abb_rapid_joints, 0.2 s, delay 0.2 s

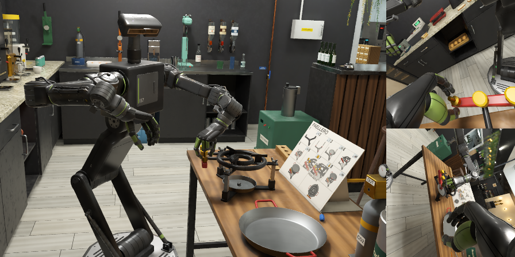R joints 69 97 -61 100 132 -67 -89, 404 -428 313, 42 2 -91, 15 98 9, 27, tips 15 26 125, 21 68 126, 4 68 125, -13 69 122, -27 70 109. L joints 76 7 -77 66 107 -80 -69, 455 -79 182, 0 0 -100, 57 82 0, 34, tips 15 -22 125, 23 -71 125, 6 -71 125, -10 -40 66, -21 -39 59. Torso joints 457. Base. Camera 1131 -1421 734, -46 84 -28, 87 49 5
T_ROB_R: MoveAbsJ [68.7,96.5,-61.1,100.1,132.0,-67.4,-89.5], vmax, fine, tool0;
T_ROB_R: g_MoveTo 27.2;
T_ROB_R: Set_thumb [14.9,25.7,124.8];
T_ROB_R: Set_index [21.1,68.2,125.5];
T_ROB_R: Set_middle [4.1,67.7,125.0];
T_ROB_R: Set_ring [-12.6,68.9,121.8];
T_ROB_R: Set_little [-27.2,70.0,109.1];
T_ROB_L: MoveAbsJ [75.8,6.6,-76.7,65.9,106.8,-80.4,-69.2], vmax, fine, tool0;
T_ROB_L: g_MoveTo 33.8;
T_ROB_L: Set_thumb [15.2,-22.2,124.6];
T_ROB_L: Set_index [23.4,-70.7,125.4];
T_ROB_L: Set_middle [6.3,-71.2,125.3];
T_ROB_L: Set_ring [-9.8,-40.3,65.9];
T_ROB_L: Set_little [-21.0,-39.2,59.2];
Set_torso [456.7];
Set_base [0.0,0.0,0.0];

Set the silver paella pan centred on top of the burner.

T_ROB_R: Set_thumb [15.0,25.8,124.8];
T_ROB_R: Set_index [21.1,68.8,125.2];
T_ROB_R: Set_middle [4.1,68.3,125.0];
T_ROB_R: Set_ring [-12.6,68.7,121.8];
T_ROB_R: Set_little [-27.1,70.0,109.1];
T_ROB_L: MoveAbsJ [80.1,6.5,-73.5,66.9,108.6,-84.5,-65.5], vmax, fine, tool0;
T_ROB_L: g_MoveTo 33.6;
T_ROB_L: Set_thumb [15.5,-21.8,124.6];
T_ROB_L: Set_index [23.2,-70.3,125.2];
T_ROB_L: Set_middle [6.3,-71.4,125.3];
T_ROB_L: Set_ring [-9.9,-40.0,65.9];
T_ROB_L: Set_little [-21.4,-39.3,58.6];
